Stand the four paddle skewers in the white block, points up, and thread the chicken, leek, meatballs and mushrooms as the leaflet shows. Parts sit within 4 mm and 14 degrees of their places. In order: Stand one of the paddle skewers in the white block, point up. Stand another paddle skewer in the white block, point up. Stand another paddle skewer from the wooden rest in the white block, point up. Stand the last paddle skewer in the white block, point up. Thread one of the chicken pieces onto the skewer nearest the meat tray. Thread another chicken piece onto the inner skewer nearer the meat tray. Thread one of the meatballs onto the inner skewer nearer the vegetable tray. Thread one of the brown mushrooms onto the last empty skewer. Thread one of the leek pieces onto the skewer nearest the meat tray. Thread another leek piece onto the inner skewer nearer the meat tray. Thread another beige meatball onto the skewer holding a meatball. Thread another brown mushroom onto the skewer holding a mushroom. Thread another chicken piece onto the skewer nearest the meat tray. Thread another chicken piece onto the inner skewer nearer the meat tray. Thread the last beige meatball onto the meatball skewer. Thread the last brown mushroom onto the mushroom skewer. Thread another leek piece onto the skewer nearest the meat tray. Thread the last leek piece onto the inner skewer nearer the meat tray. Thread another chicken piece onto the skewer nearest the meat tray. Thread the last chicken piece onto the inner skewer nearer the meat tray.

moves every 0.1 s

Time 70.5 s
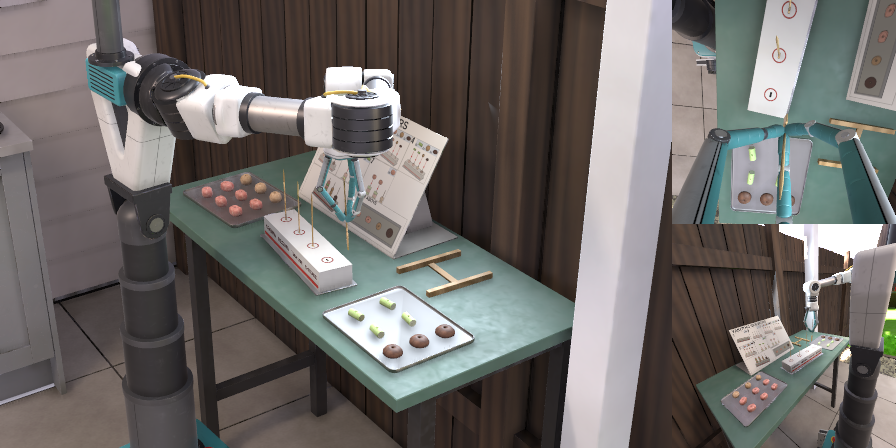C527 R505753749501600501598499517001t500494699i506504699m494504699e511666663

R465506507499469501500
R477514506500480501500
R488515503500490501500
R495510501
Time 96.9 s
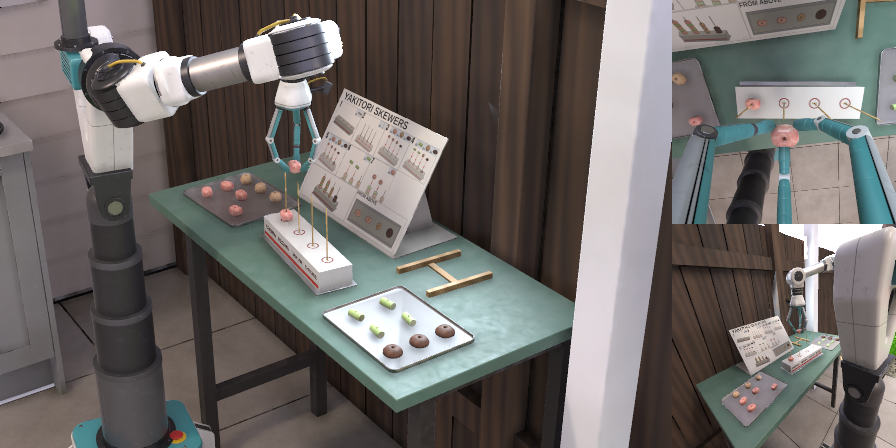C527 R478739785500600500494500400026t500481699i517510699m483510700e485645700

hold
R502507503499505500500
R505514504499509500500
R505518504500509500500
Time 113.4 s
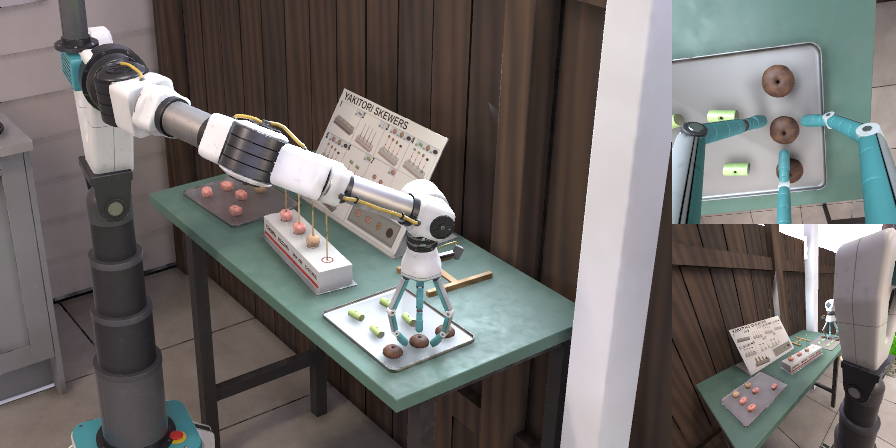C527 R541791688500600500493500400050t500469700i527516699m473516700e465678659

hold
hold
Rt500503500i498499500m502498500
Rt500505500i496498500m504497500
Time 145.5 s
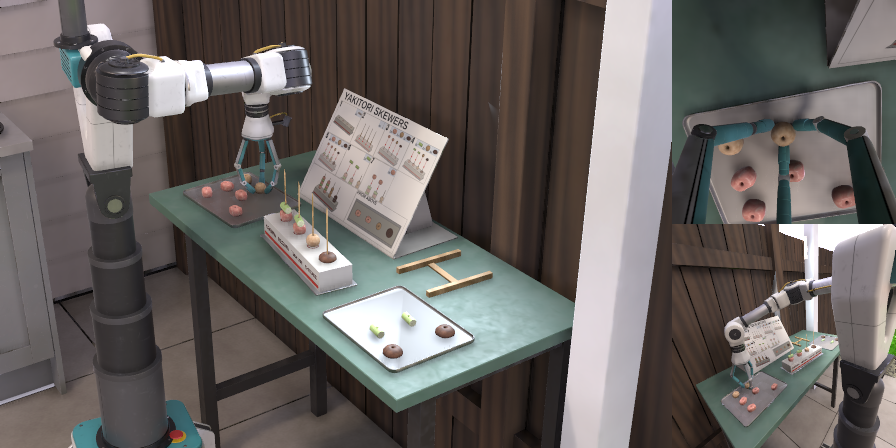C527 R450791868500600500493500400028t500479700i517510700m482510700e473685788

Rt500506498i491495496m508495497
hold
hold
R499484497i493495498m508497498
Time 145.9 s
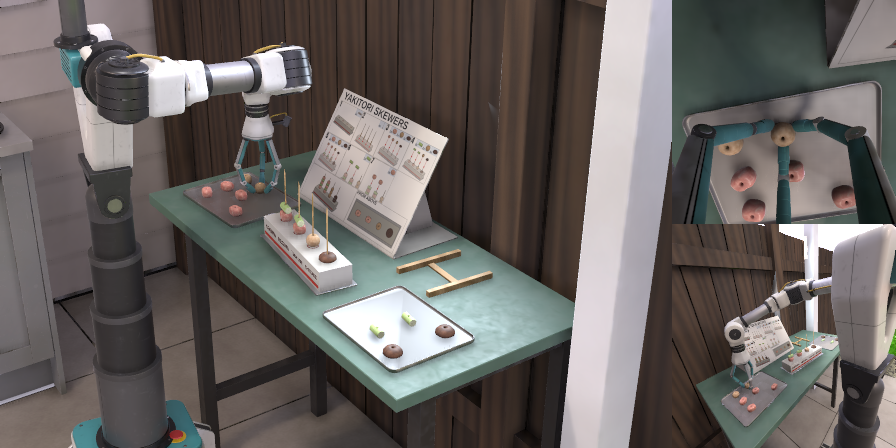C527 R450790868500600499493499400026t500480699i515509699m482510699e473685788

R501468491
R506454476
R512451460
R516449450
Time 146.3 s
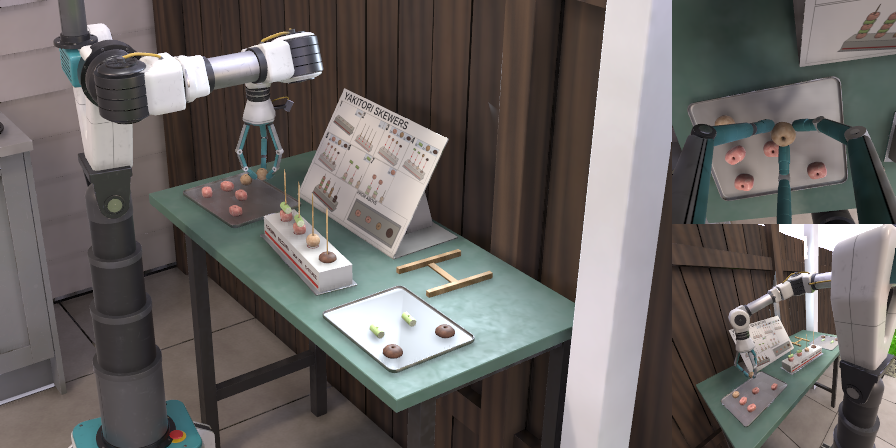C527 R453777861501600500493500400026t500480699i516509700m483510699e479675781

R518450446
R518450445500500501500
R518450444e519466440
R517450444e514467440
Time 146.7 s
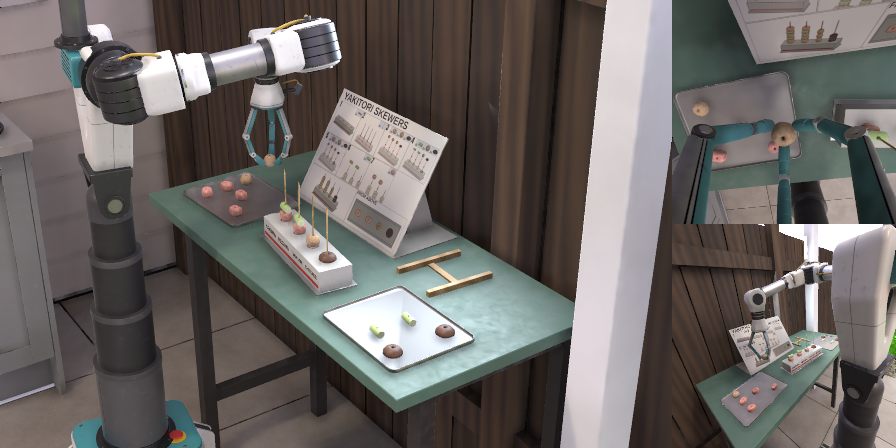C527 R460757838500600501493501400026t500480699i516509700m483510699e489662760

R517451445m507495498e510469438
R518456443
R519462440
R521474435
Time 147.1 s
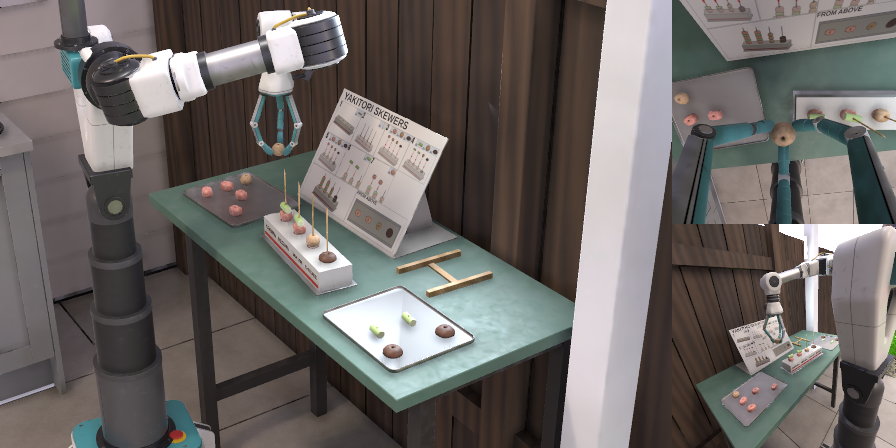C527 R467742817500600501493501400026t500480699i516509700m482510699e491652736

R522484432
R522493430499500500500e493502422
R522497429t500504499i493497498m506497498e487505421
R522499429t500503499i494497498m505497498e481507421
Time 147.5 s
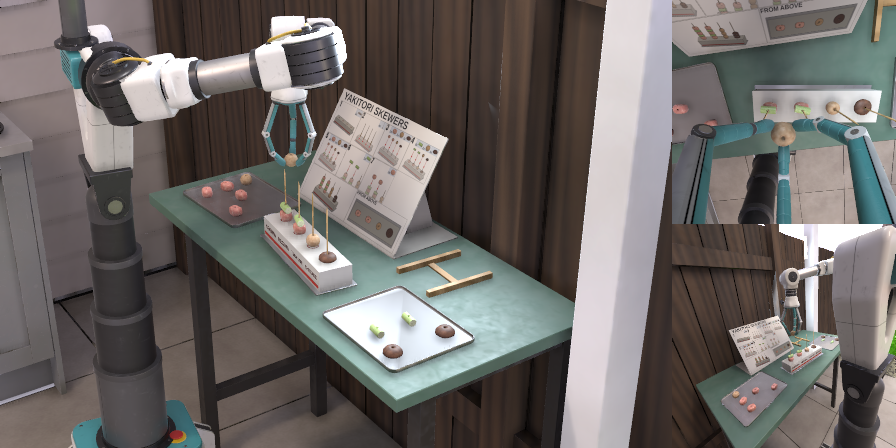C527 R475740795500600501493501400026t500480699i516509700m482510699e489652708

R521500430
R520499437
R516499447i495497498
R510499467
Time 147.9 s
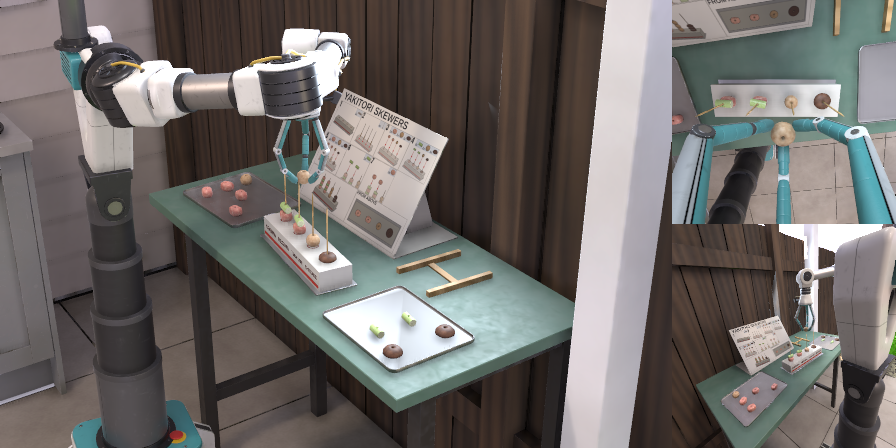C527 R483740769500600501493501400027t500479699i516509699m482510699e481657682

hold
hold
hold
hold
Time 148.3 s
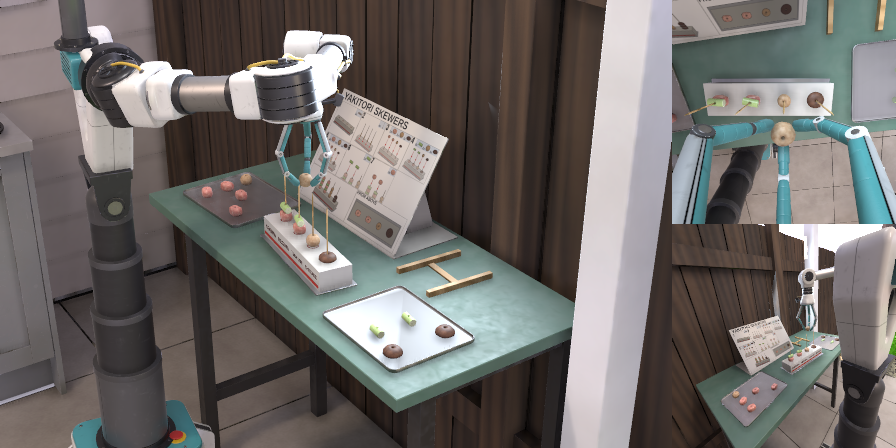C527 R484740767500600501493501400027t500479699i516509699m482510699e479658679

R506503504
R512508507499500499500
R512512507
R506514505
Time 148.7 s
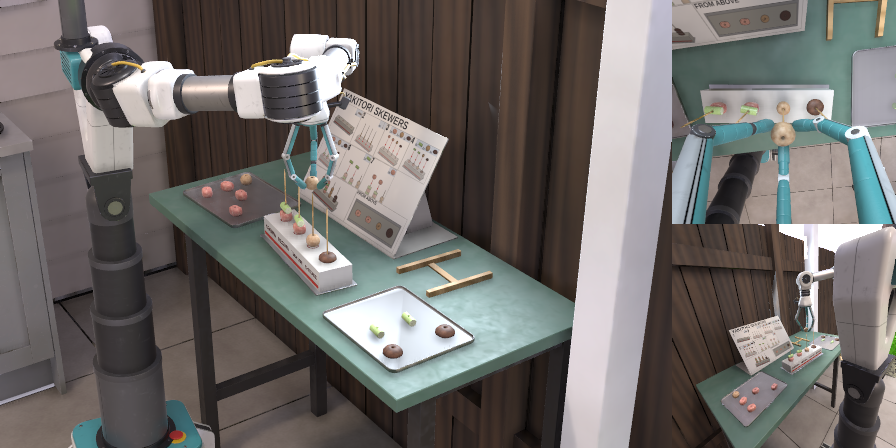C527 R488743769500600500493500400027t500479699i516509699m482510699e481658682

R501516501
R498520500e501508500
R498532500e502511500
R497543500e503514501
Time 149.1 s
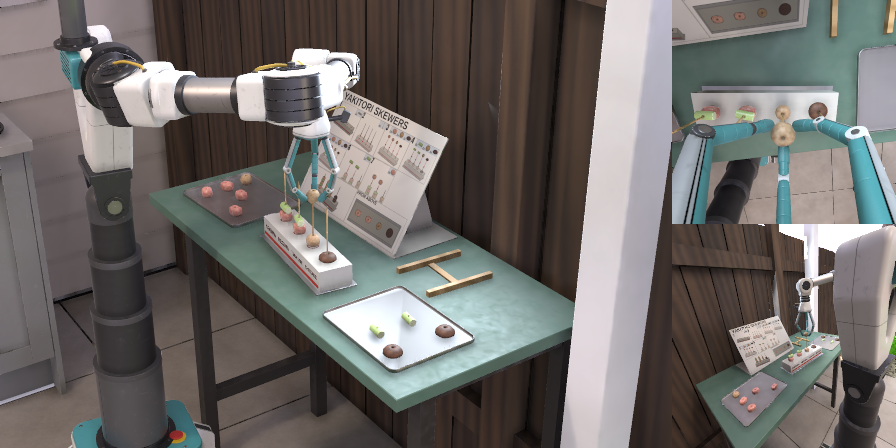C527 R488752769500600499493499400027t500479699i516509699m482510699e482661683

R498549500
R497547500
R497537500
R497524500
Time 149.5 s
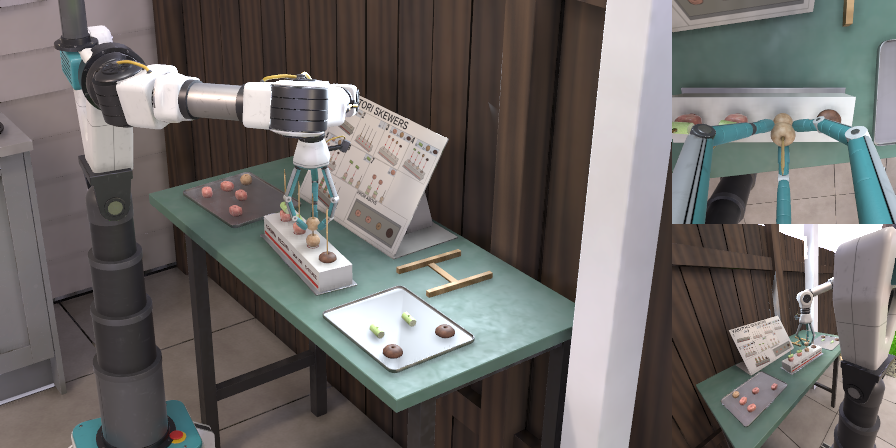C527 R487767769500600499493499400027t500479699i516509699m482510699e484667685

R498512500i496496499m506498499
hold
hold
hold
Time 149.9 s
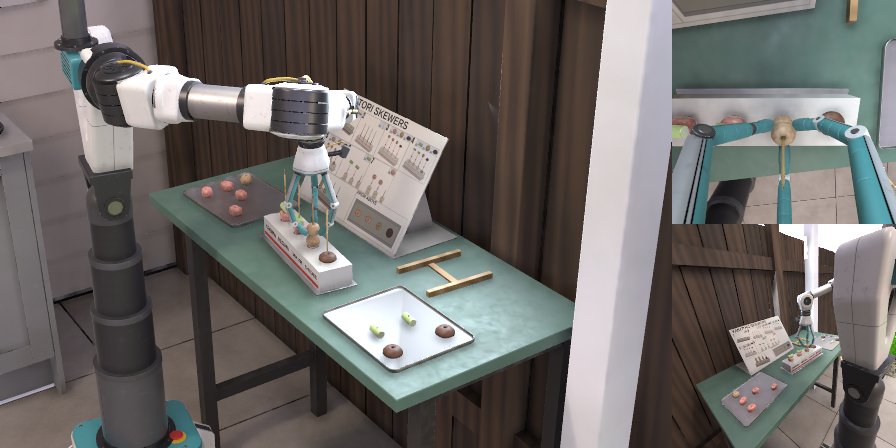C527 R487771769500600500493500400027t500479699i517509700m483511699e484669686

Rt500503500i495498499m503498499
Rt500501500i498499500m501499500
Rt500499500i501500500m499500500
Ri501500500m499501500
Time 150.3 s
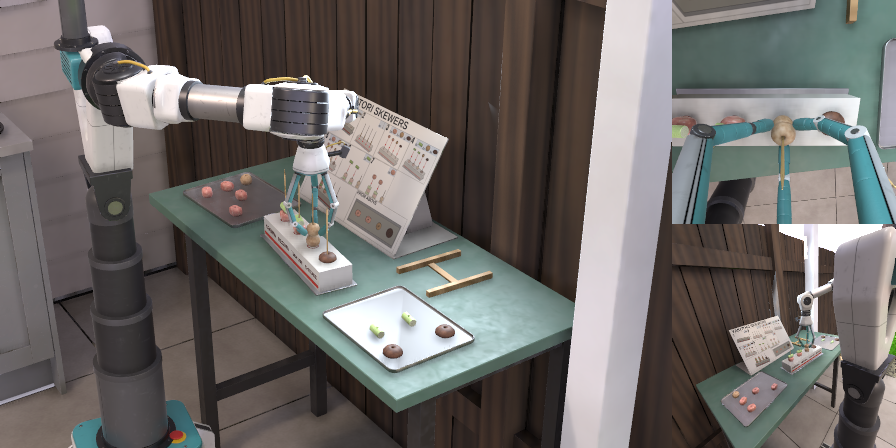C527 R487771769501600500493500400029t500478699i518509700m482511700e484669685

Rt500498500i502501500m498501500
Rt500497500i502501500m498501500
Rt500496500i505503500m496502500
hold
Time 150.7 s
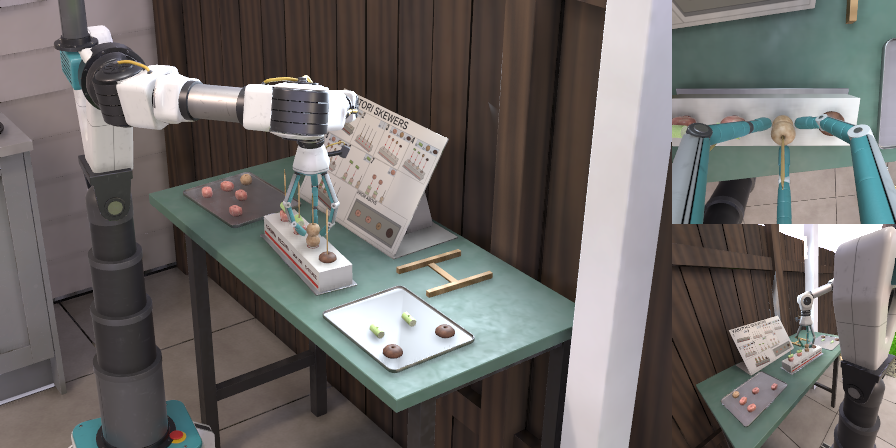C527 R487771769501600500493500400037t500474699i522511700m479513700e484669685

Ri503503499
hold
R499496501
R499480501
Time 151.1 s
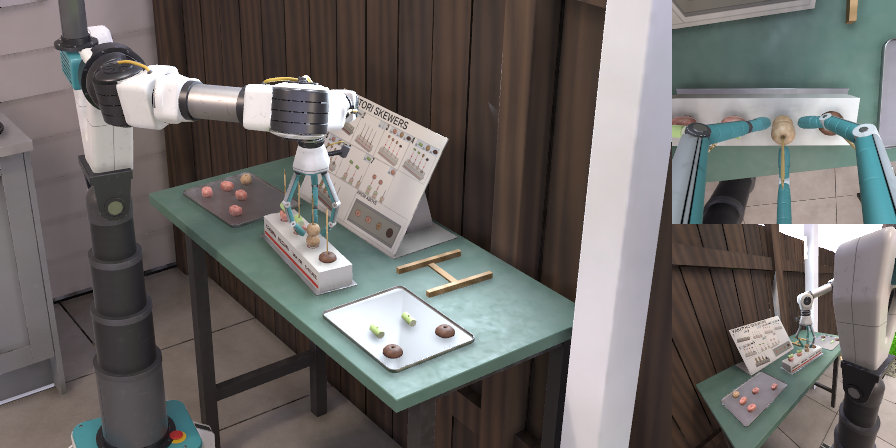C527 R487770769500600500493500400040t500474699i523514699m477513700e484669685

R499461501
R499441501e491477488
R497433503500501500500t500502500i498499500m502498500e491472491
R492437516500505501500i497498500m503498499
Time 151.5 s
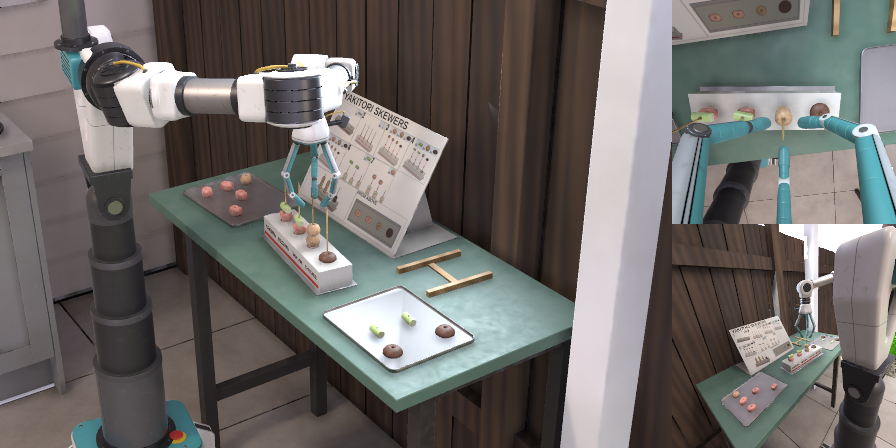C527 R487750769501600500492500400038t500475699i523513699m478512700e482662683

R486451532500510501500t500506499i492496498m508495498
R480474546499515501500t500499500i501500500m501500500
R479496550499516500500t500503499i496498499m505497499
R484522536500512500500t500499501i502501501m497502501
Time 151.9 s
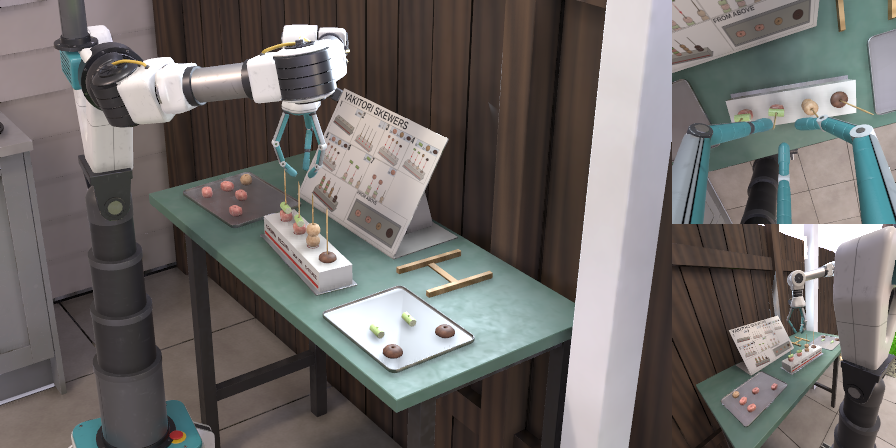C527 R482741782500600499478499403031t500477699i520511699m482510699e486655696

R491539518e509515518
R497550504i502501501e506522506
R498552499e505523504
R499551499
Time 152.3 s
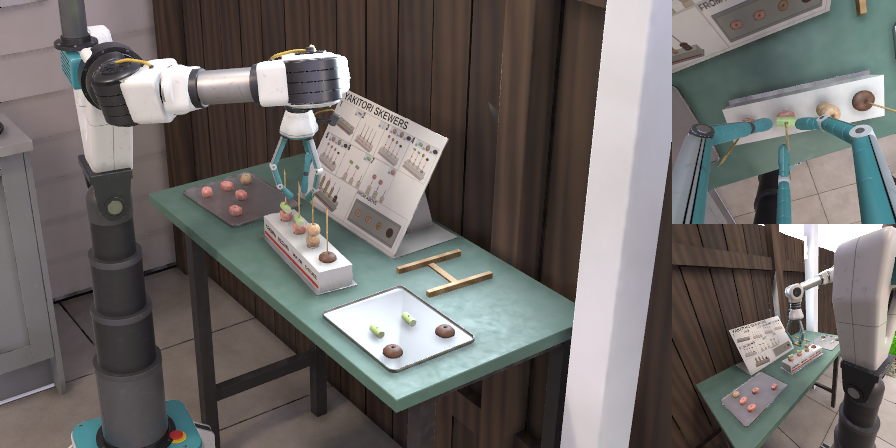C527 R480760787500600500472500404033t500477700i520512699m480512699e490661702

R498547500500500500500
R498536500
R498525501t500503500i498499500m502499500
R499512501t500505500i496498500m504498500
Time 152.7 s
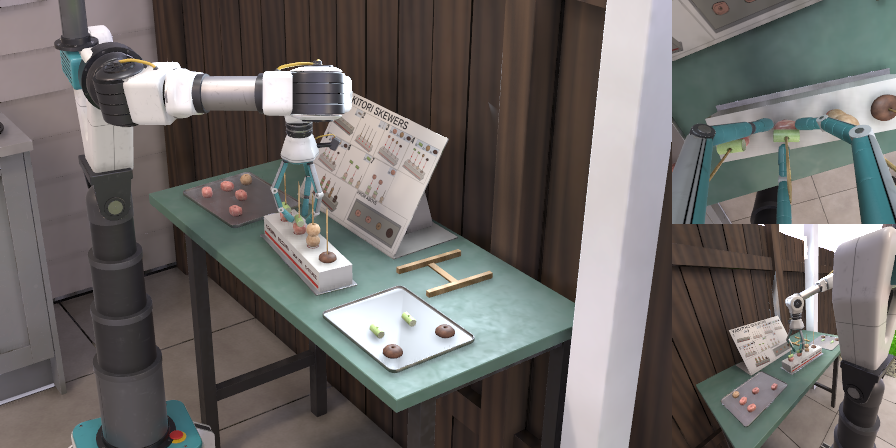C527 R480773787500600500472499404031t500479700i519511699m481511699e491668705

Rt500505500i496498500m504498500
Rt500505500i496498500m504498500
Rt500505500i496498500m500499500
Rt500501500i496498500
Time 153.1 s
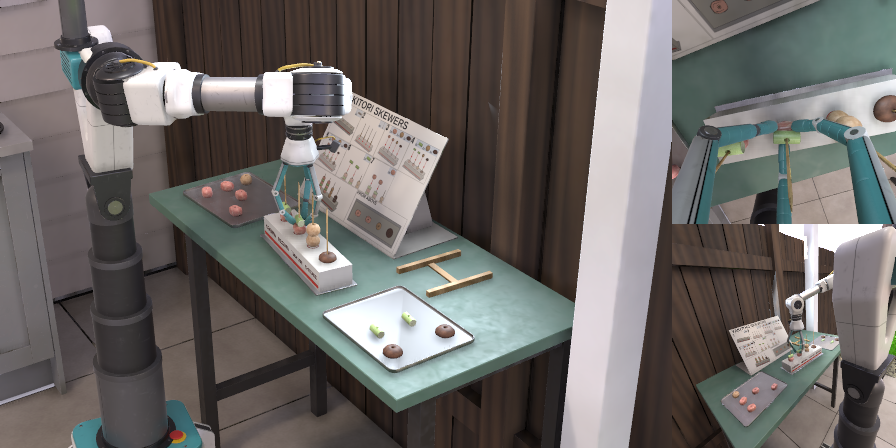C527 R480773787500600500472500404022t500484700i514509699m483510700e491669705

Ri496497500
Ri496497500m501500500
Rt500502499i499499499m503499499
Rt500507498i494497497m508496497
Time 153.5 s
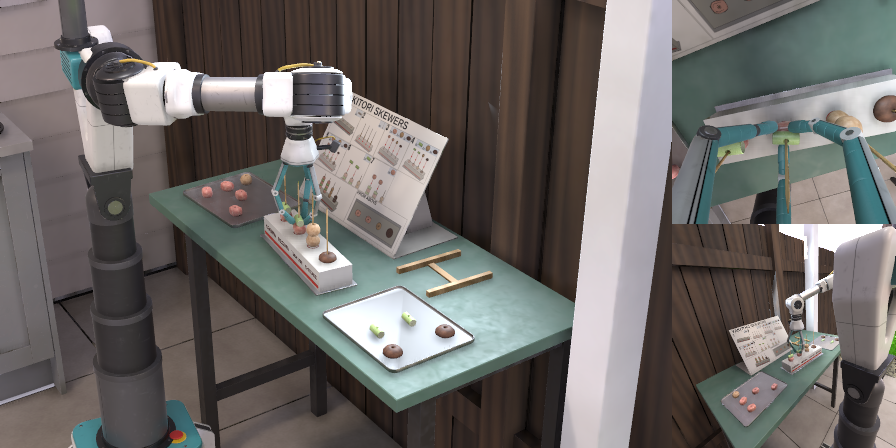C527 R480773787500600500472500404020t500485699i512506699m482510700e491669705

Rt500507498i493497497m509495497
hold
Rm509495497
R498497501500498500500i495501499m509496498
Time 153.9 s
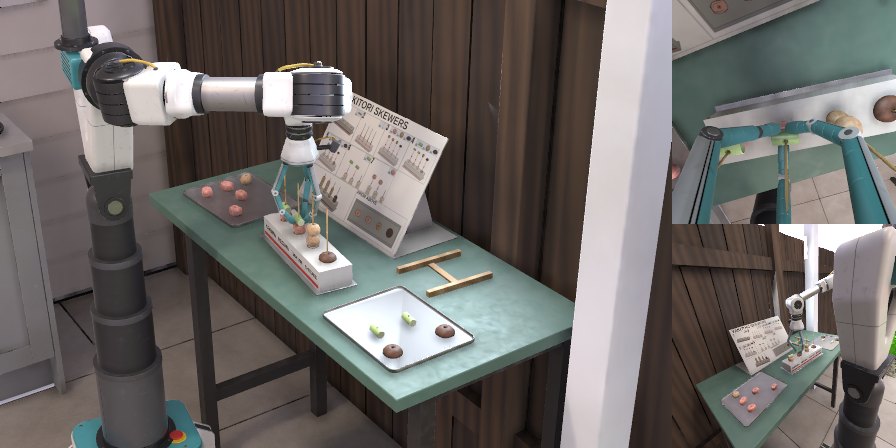C527 R480773787500600500472500404014t500489698i509503698m483510699e491669705

R498495501500495500500i496502499
R498495501500489500500
R498497501500484500500i496502499m509494497
R498501501500485500500
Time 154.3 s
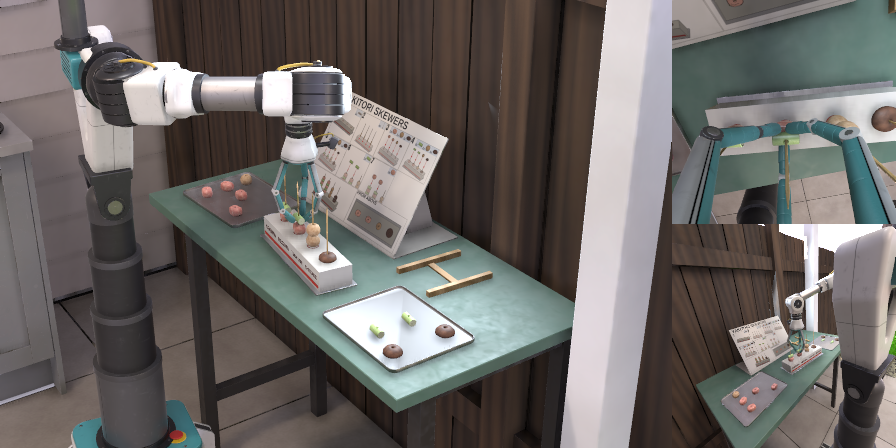C527 R480772787500600500486500401014t500489698i509504698m483510700e491668705

R498503501500490500500i495503500m508494497
R499502501500495500500
hold
hold
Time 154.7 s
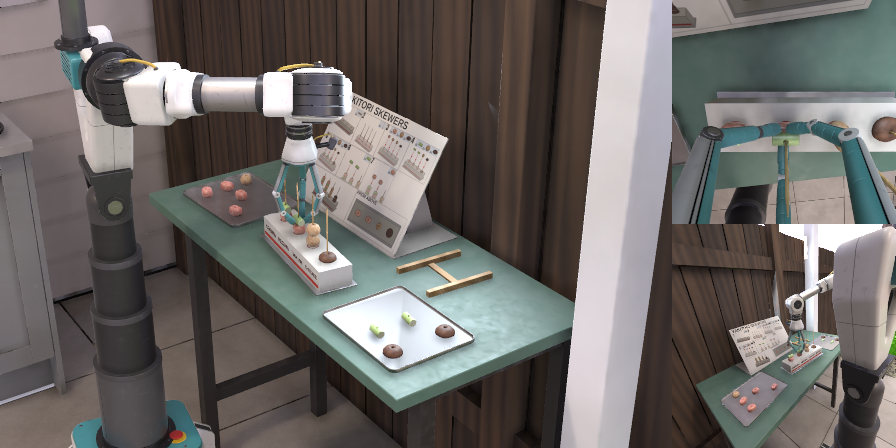C527 R480773787500600500493500400014t500489698i509505698m482509700e491669705

Ri496498498m509496497
hold
hold
Rt500499500i499502500m507497498
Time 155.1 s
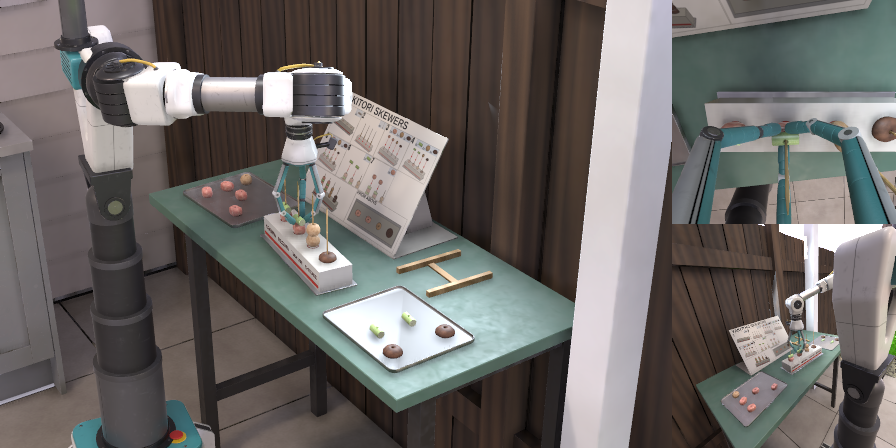C527 R480773787500600500493500400014t500489698i509503698m483510699e491669705

Rt500494501i505505501m502499499
Rt500491501i508507501m499501500
Rt500492501i508507501
Rt500495501i506505501
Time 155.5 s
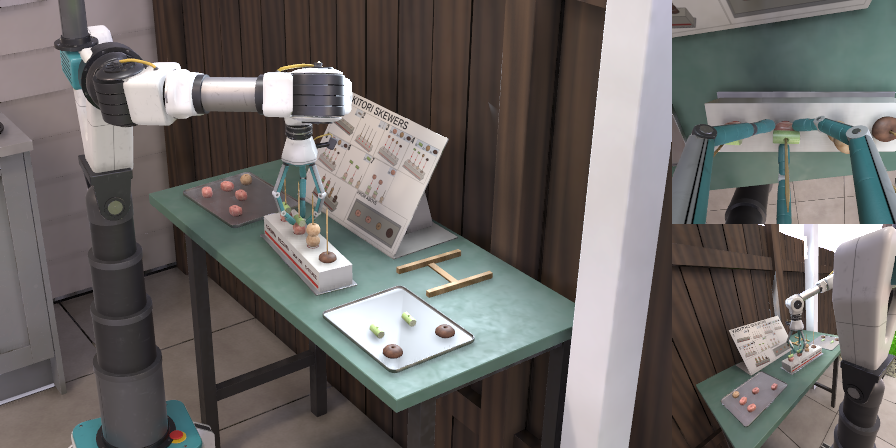C527 R480773787500600500493500400028t500479699i518510699m482510699e491669705

R498496501t500498500i502502500
R498480501e498488493
R498459501t500501500i499499500e495478491
R499439501e493471486
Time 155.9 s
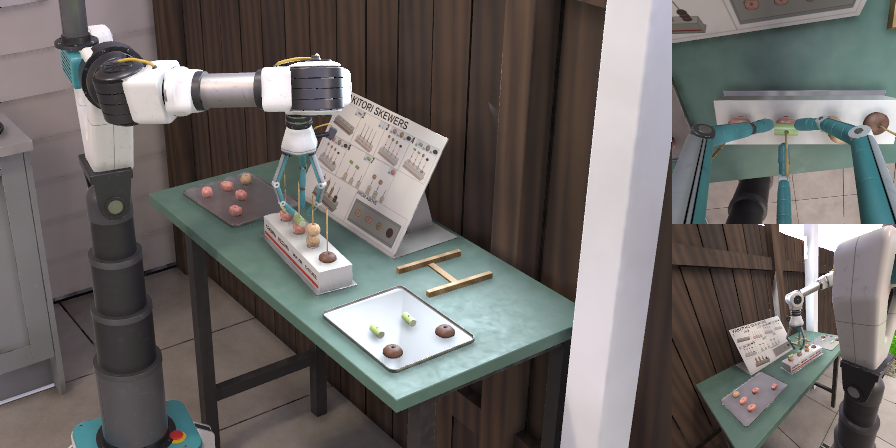C527 R480764787500600500493500400029t500479700i519511699m482511699e491665704

R499431498e490469483
R504434487
R510446473t500497500i502501500m498501500
R519466454t500491500i507504500m493504500
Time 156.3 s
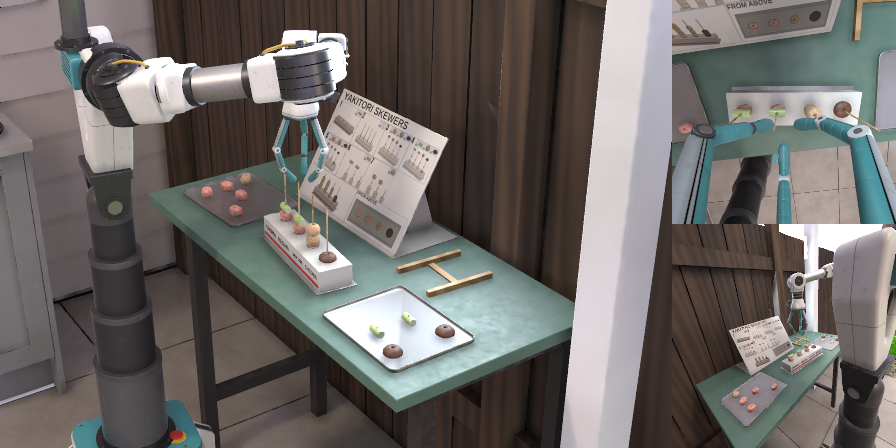C527 R482742781500600500493500400032t500477700i519511699m481511699e486655696

R525483440t500490500i509505500m491505500
R529494431e466514433
R530497430e463516438
R529499431e461517443
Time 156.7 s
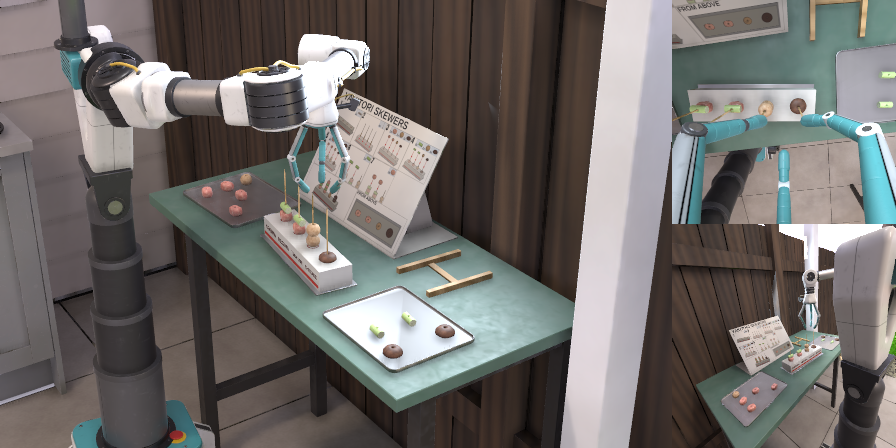C527 R493740757499600501493501400050t500469700i527516699m473516700e475659673

R529502431499500499500e460521449
R529509432e461522456
R528518434e463523462
R527528437e467523469
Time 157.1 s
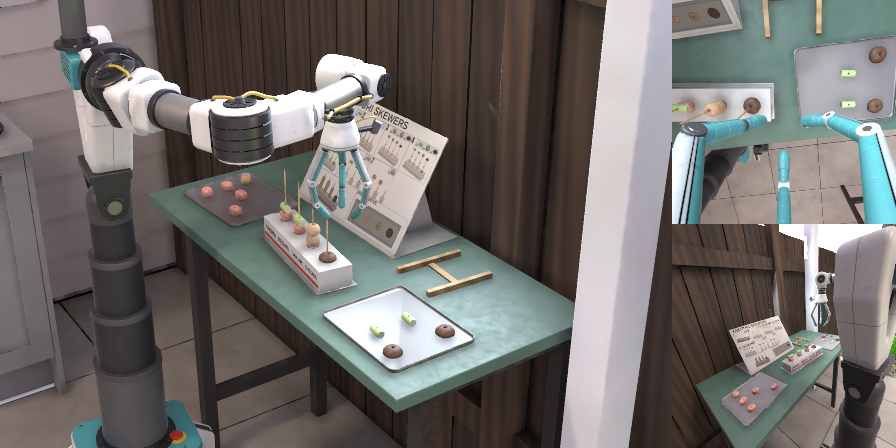C527 R504744732500600501493501400050t500469700i527516699m472516700e461667656

R525535440e470520475
R525539441
R524541441
R525541442
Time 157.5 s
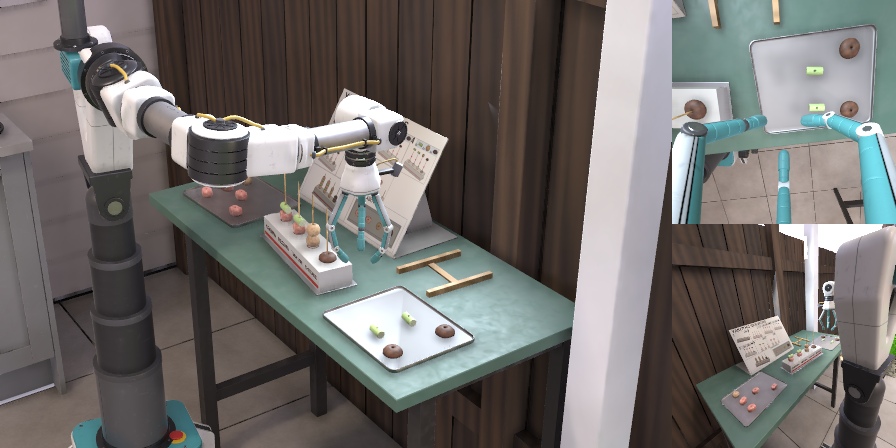C527 R514759710499600500493500400050t500469700i527516699m472516700e452673649

R525541442
R525540442
R524539442
R522536446
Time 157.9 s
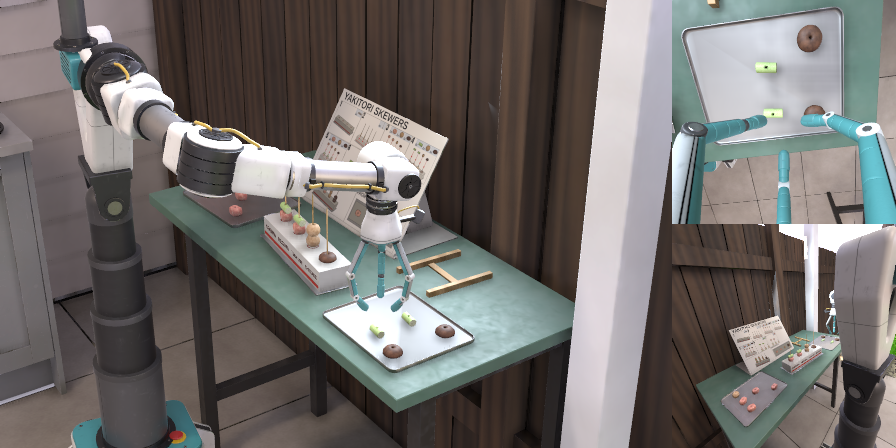C527 R523774689499600500493500400050t500469700i527516699m472516699e448676646

R519532453
R512520470
R505508486
hold
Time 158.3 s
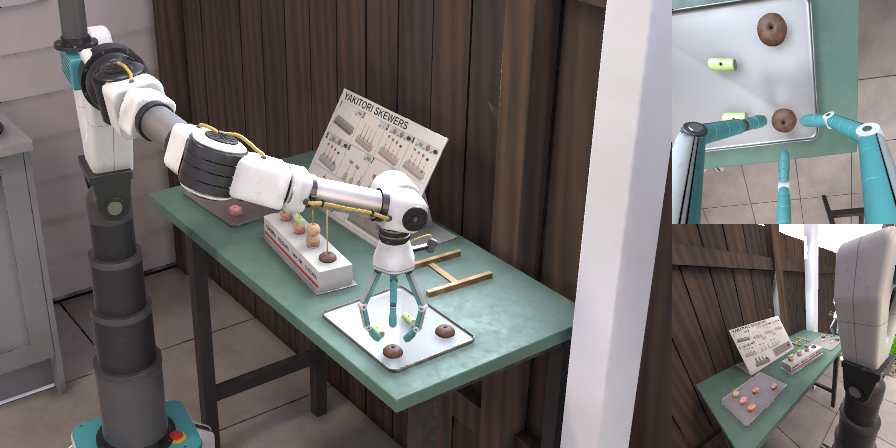C527 R527781678500600500493500400050t500469700i527516699m472516699e449677647

hold
hold
hold
hold
R498498502
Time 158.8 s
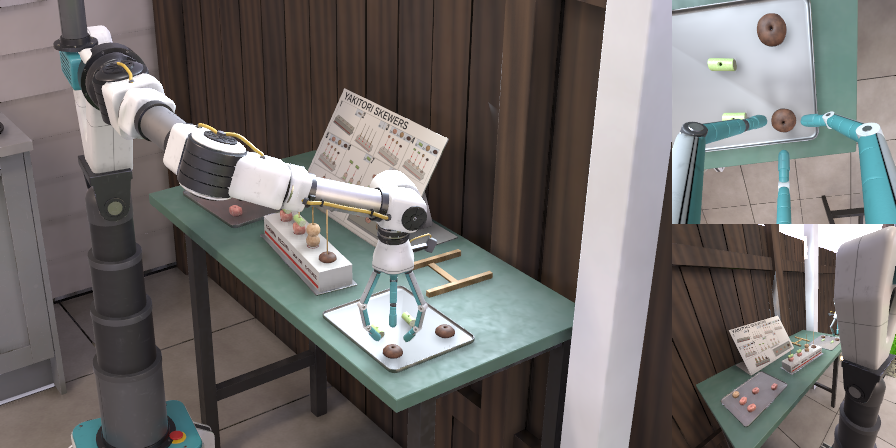C527 R527781678500600500493500400050t500469700i527516699m472516699e449677647

hold
R498498502
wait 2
R499498501
hold
R499505501
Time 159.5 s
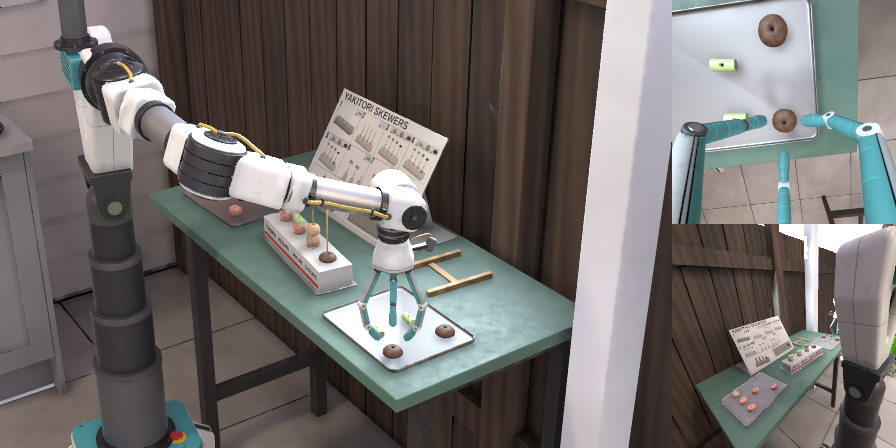C527 R527781679500600500493500400050t500469700i527516699m472516699e449677647

R499518500500499500500
R499527500
R499528500
R499520500
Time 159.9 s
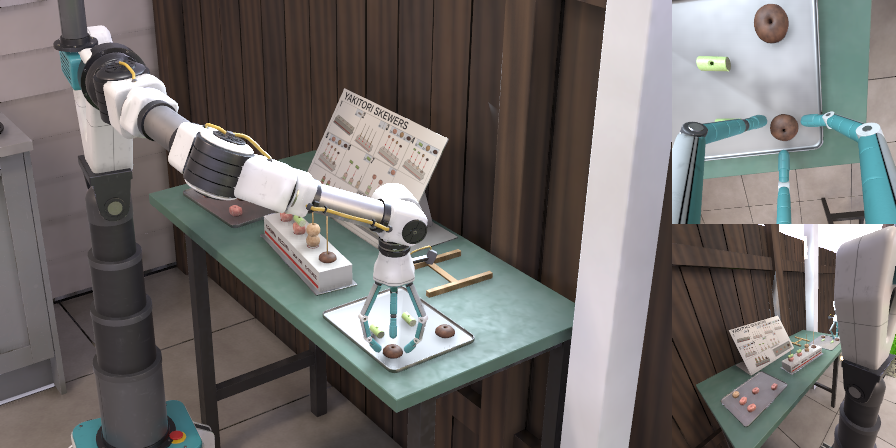C527 R528788679500600500494500400050t500469700i527516699m472516699e452678649

R498510500
R498502500
hold
Rt500505500i496498500m503498501
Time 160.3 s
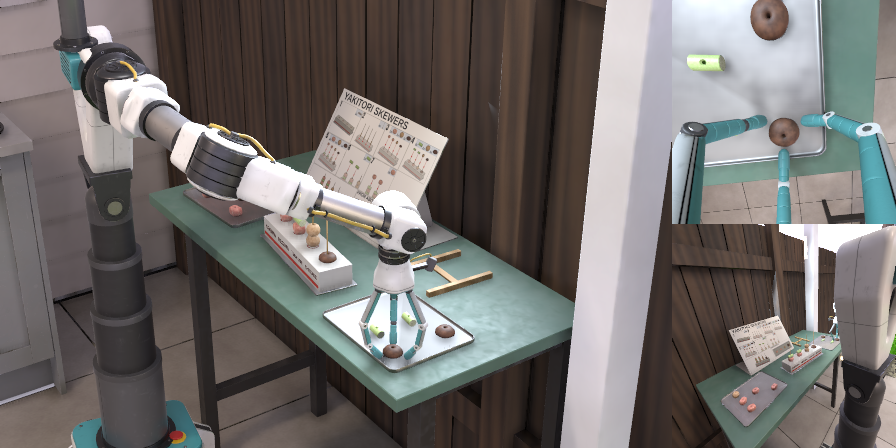C527 R528792679500600500494500400049t500469700i527516699m474515699e453679649

hold
Rt500505500i496498500m504498500
Rt500505500i496498500m505498500
Rt500505500i496498500m505498500
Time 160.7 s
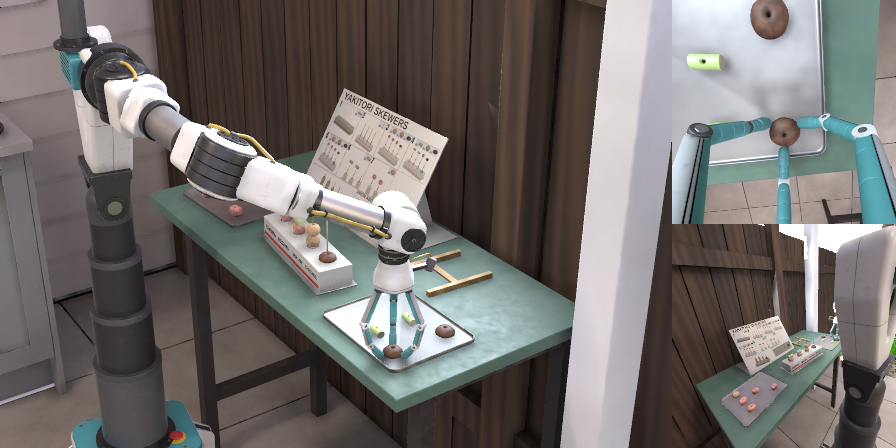C527 R528792679500600500494500400037t500476700i522513699m478513699e453679649

Rt500505500i496498500m504498500
Rt500502499i498498499m503498499
Rt500506498i492495498m508495498
Rm508495497
hold
Ri493496498
Rm507496498
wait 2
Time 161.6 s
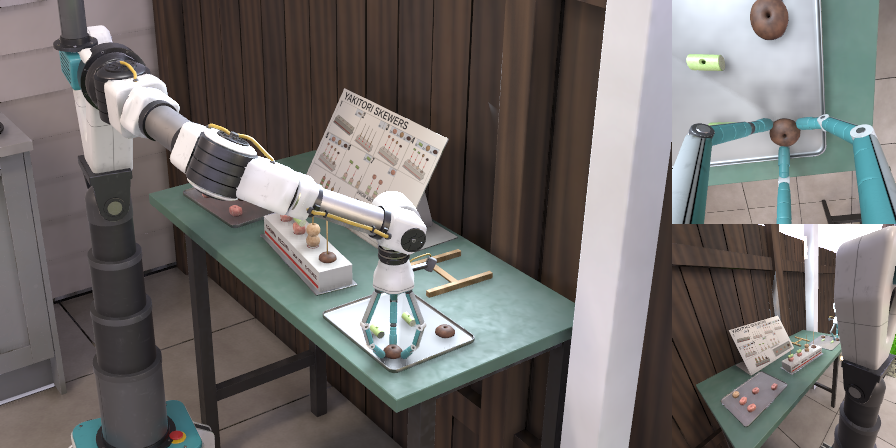C527 R528792679500600500494500400034t500477699i521512699m479512699e453679649

R495483505
R492468511
R485455526
R477452541
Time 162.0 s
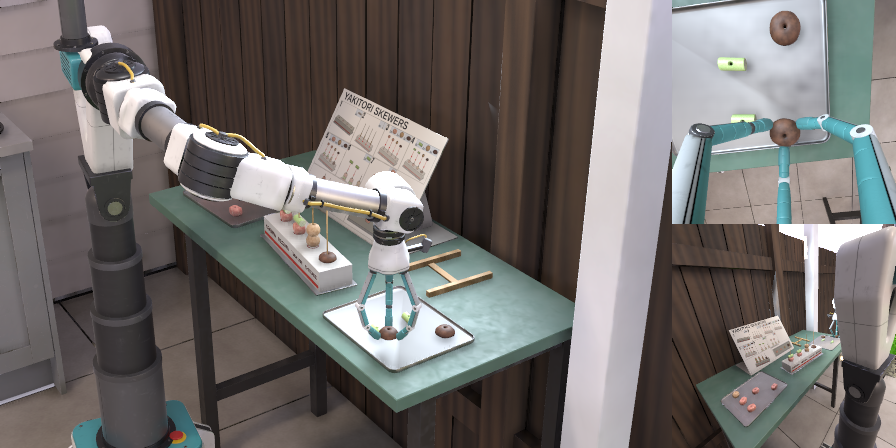C527 R525781684501600500494500400034t500477699i521512699m479512699e449678647

R472452552500500501500
R471452556
R471454557
R471454557
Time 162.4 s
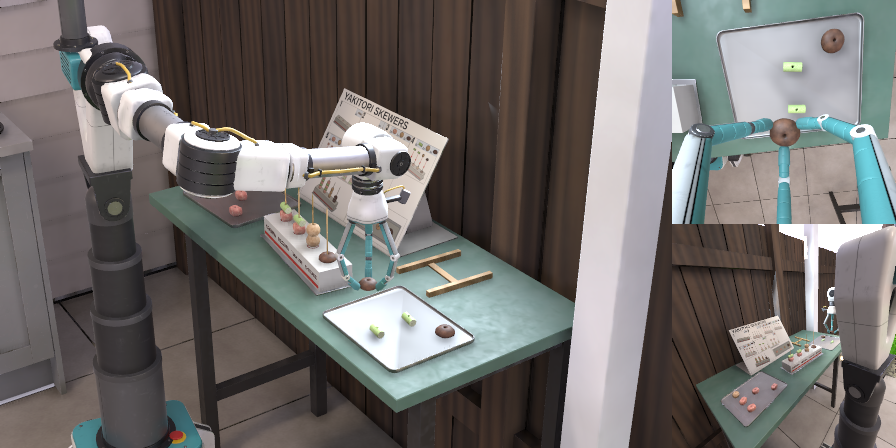C527 R516767701501600500494500400034t500477699i521512699m479512699e448676646

R471454557
R471453557e516488512
R470454557e520485515
R470457558e523482518
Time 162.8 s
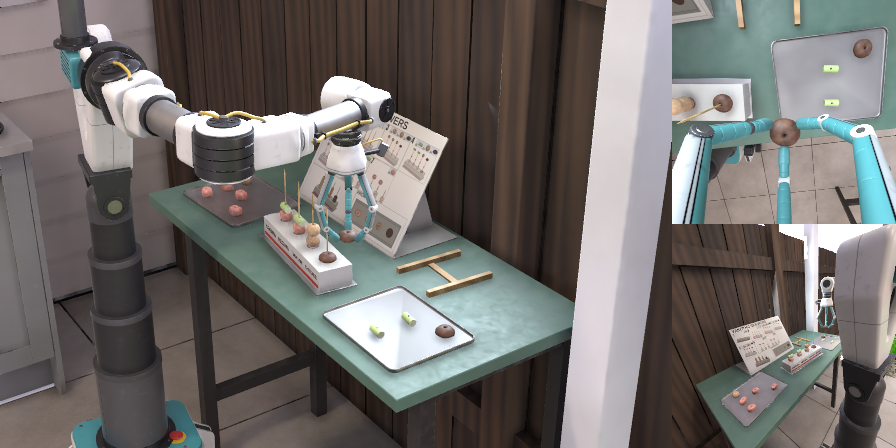C527 R505748724500600500494500400034t500477699i521512699m479512699e454672650

R468464561
R468472562
R470482557
R475491546
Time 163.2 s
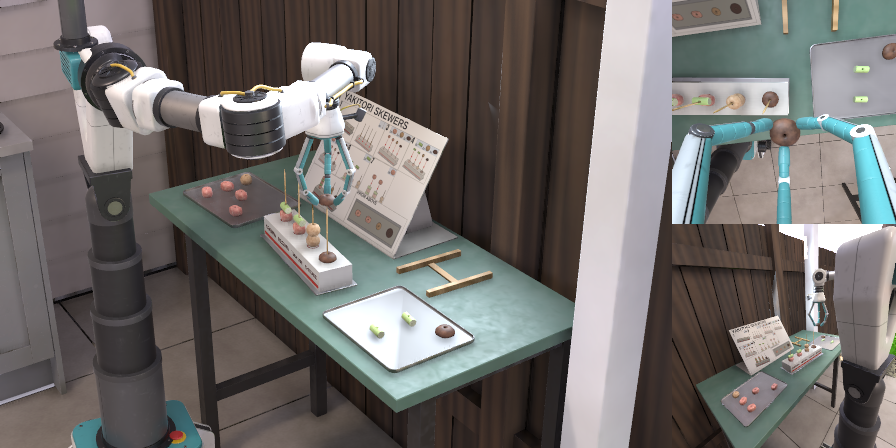C527 R494739745500600500494500400034t500477699i521512699m479512699e465665661

R484497528
hold
hold
R498499500501501500500
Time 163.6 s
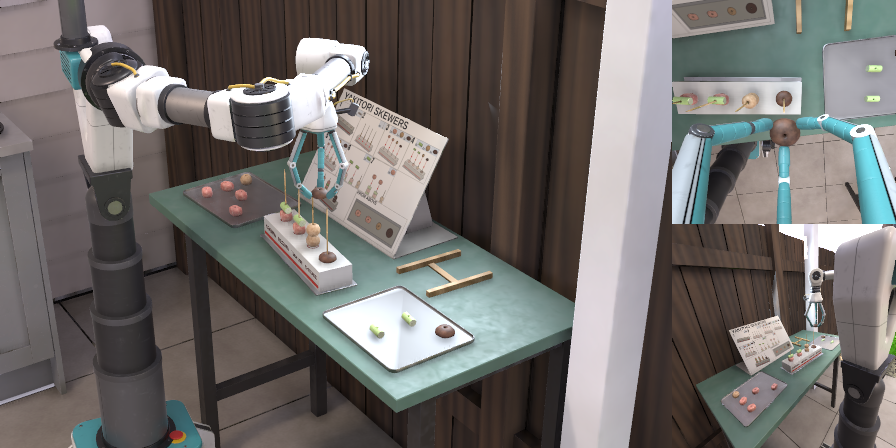C527 R492739750500600500494500400034t500477699i521512699m479512699e469664665

hold
hold
R506506505
R512513508499500500500
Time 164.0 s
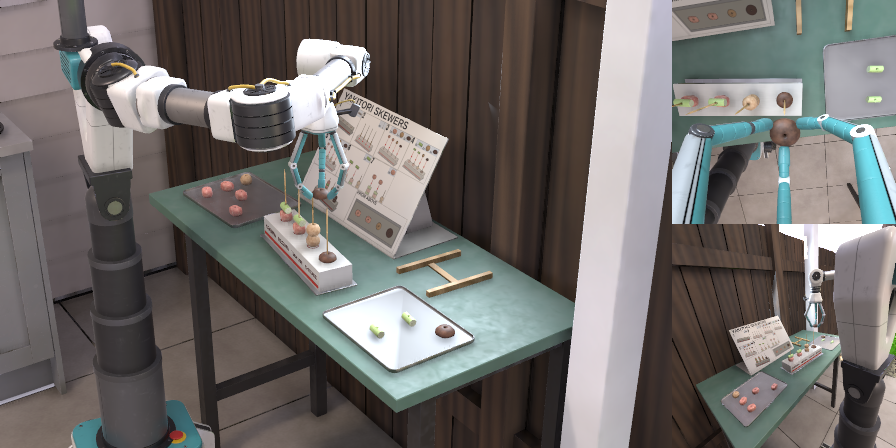C527 R493740751500600501493501400034t500477699i521512699m479512699e470664665

R512517508
R507517506e504502504
R501518502e500504499
R498522501e499505497
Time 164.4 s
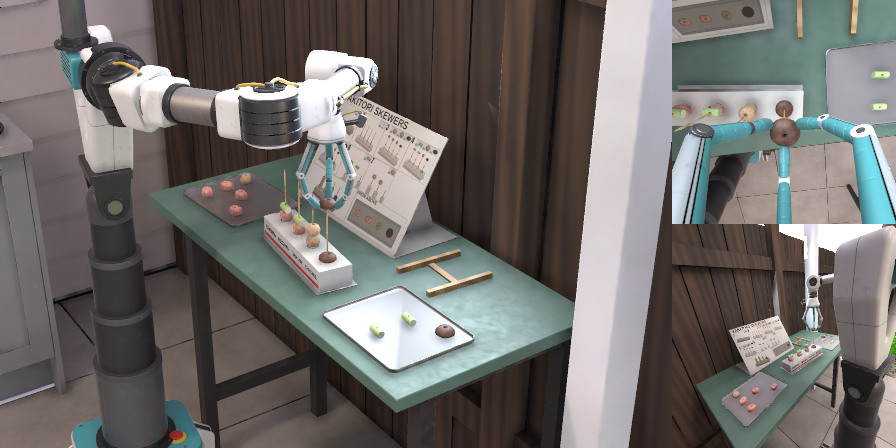C527 R496747753499600500493500400034t500477699i521512699m479512699e472665668

R497535500
R498547501
R498554500
R497553500
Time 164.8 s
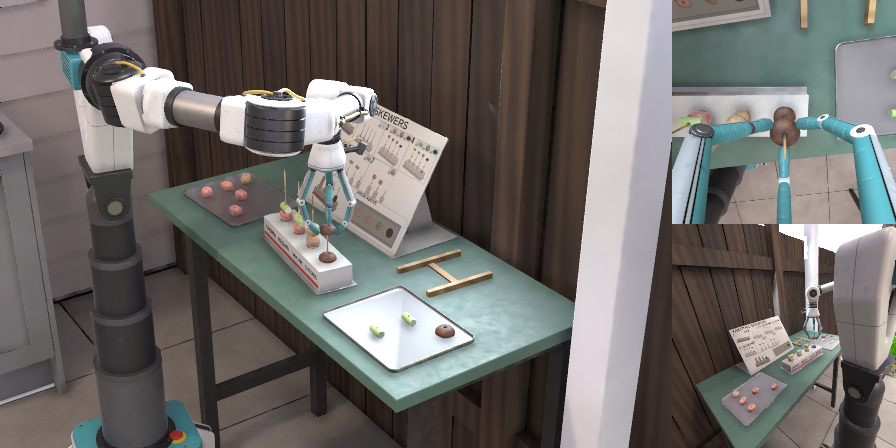C527 R495764753499600499493499400034t500477699i521512699m479512699e474669670

R497542500
R497528500
R499514501
hold
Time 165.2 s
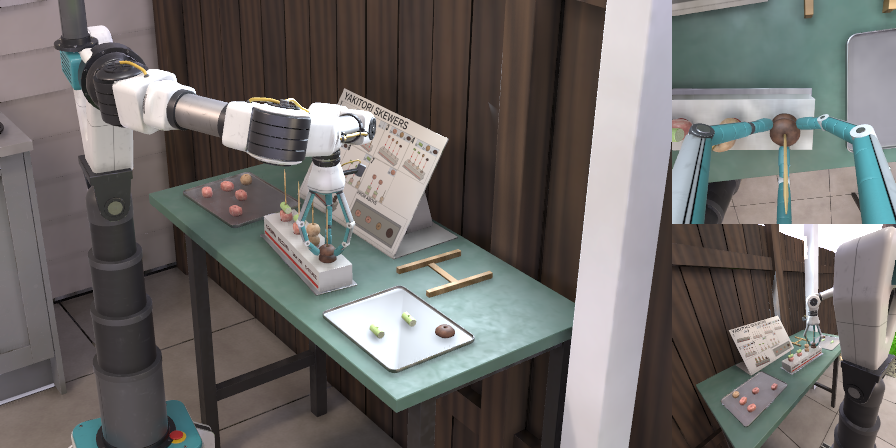C527 R495774752499600500493499400034t500477699i521512699m479512699e475674671

hold
hold
Ri492497498
hold
hold
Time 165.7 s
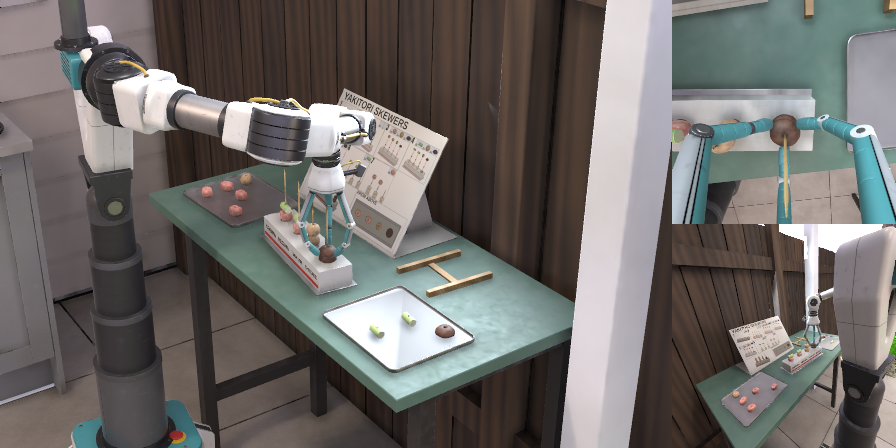C527 R495775752500600500493500400034t500477699i520512699m479512699e475674671

R498499500
hold
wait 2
Rt500504499i494497498m505497499
Rt500501500i498499500m502499500
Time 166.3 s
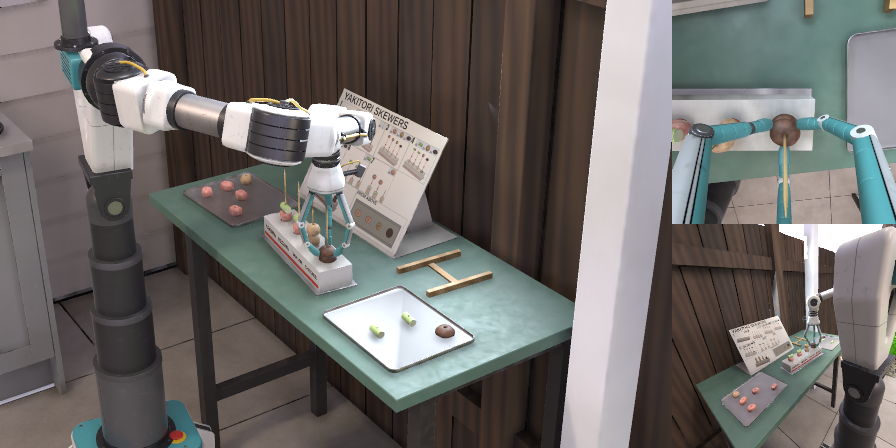C527 R495775752500600500493500400034t500477699i520512699m479512699e475674671

Rt500499500i501500500m499500500
Rt500499500i501501500m499501500
Rt500498500i502501500m499501500
Rt500498500i502501500m498501500
